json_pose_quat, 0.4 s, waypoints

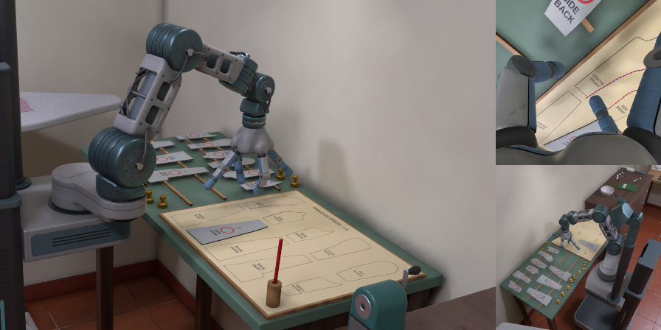R 484 -76 47, 0 0 -100, 2 -100 0, 57, tips 0 -38 157, 124 0 138, 0 38 158, -124 0 138. Base. Camera -473 -1566 770, 50 79 -35, 86 -51 7
{"arm": {"position": [0.484, -0.076, 0.047], "rotation": [0.002, 1.000, 0.012, 0.000], "gripper": 0.057, "thumb": [0.000, -0.038, 0.157], "index": [0.124, 0.000, 0.138], "middle": [0.000, 0.038, 0.158], "ring": [-0.124, 0.000, 0.138]}, "base": [0.000, 0.000, 0.000]}

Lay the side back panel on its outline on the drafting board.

{"arm": {"position": [0.565, 0.001, 0.047], "rotation": [-0.001, 1.000, 0.020, 0.000]}}
